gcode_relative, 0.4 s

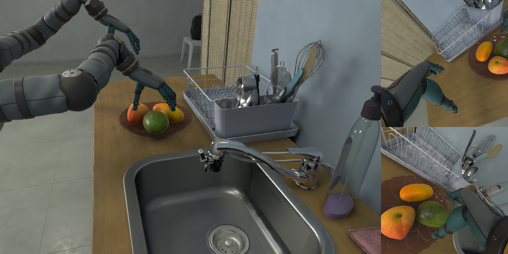R 524 73 252, 3 1 -100, 99 -15 3, 96, tips 15 -11 123, 21 103 125, 4 104 125, -13 107 121, -28 103 103. L 455 353 359, 0 0 -100, -100 0 0, 96, tips 15 12 123, 21 -106 124, 4 -106 125, -13 -107 122, -28 -104 102. Camera 399 -733 615, 26 84 -47, 96 -28 2

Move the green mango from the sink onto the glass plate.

T1 G91 G1 X-31.2 Y-16.7 Z65.0
T2 G91 G1 X-0.3 Y-0.2 Z0.2
